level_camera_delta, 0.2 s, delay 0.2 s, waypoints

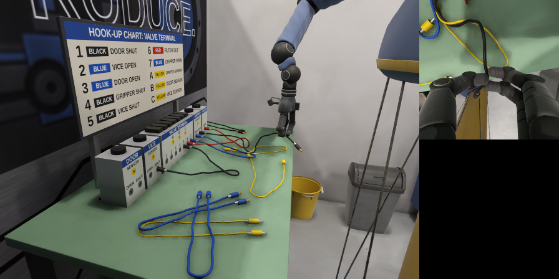R 327 364 1076, -1 100 1, 54 0 84, 0, tips 0 -12 159, 15 7 160, -15 5 159. Base. Camera 1287, 0 33 94, 100 0 0

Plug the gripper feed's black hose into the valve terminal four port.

R464501438500555500500t500521484i500483489m500485490 B500500500
